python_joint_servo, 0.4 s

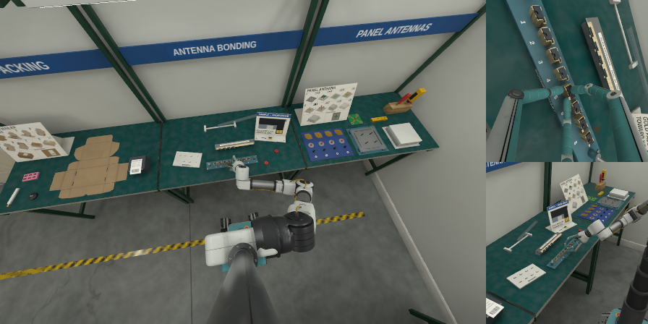R joints 34 33 -79 112 2 -72 132, 557 -29 35, 62 12 -78, 54 -78 31, 15, tips 0 -14 199, 12 7 199, -12 7 199. Torso joints 458. Base. Camera 37 -16 1160, 41 -6 -91, -16 -99 0
arm.servo_j([0.587, 0.575, -1.376, 1.947, 0.034, -1.255, 2.302])
arm.gripper.move(0.015)
arm.move_thumb(0.000, -0.014, 0.199)
arm.move_index(0.012, 0.007, 0.199)
arm.move_middle(-0.012, 0.007, 0.199)
torso.move(0.458)
base.move(0.000, 0.000, 0.000)

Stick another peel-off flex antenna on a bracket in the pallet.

arm.servo_j([0.512, 0.595, -1.401, 1.911, -0.212, -1.156, 2.406])
arm.move_index(0.011, 0.007, 0.200)
